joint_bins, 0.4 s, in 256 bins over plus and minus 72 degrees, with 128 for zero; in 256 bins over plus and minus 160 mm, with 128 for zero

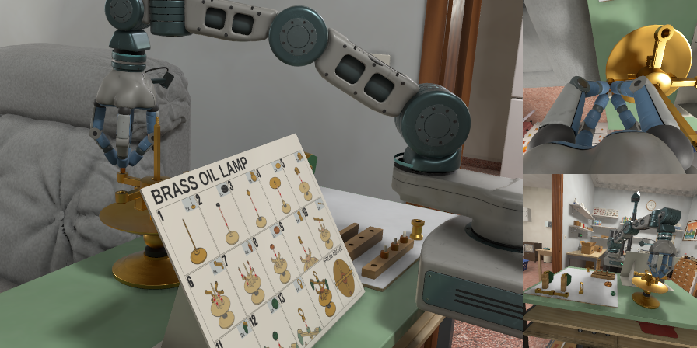R joints 6 -35 53 38 15 84 -116, 704 223 201, 8 1 -100, -64 76 -4, 10, tips 0 -14 157, 14 0 157, 0 15 157, -15 0 157. Torso joints 592. Base. Camera -136 1074 498, 52 -81 -26, -84 -55 4

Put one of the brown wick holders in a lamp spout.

135 120 132 126 125 126 132 0 128 128 128 128 128 128 128 128 128 128 128 128 131 128 128 128
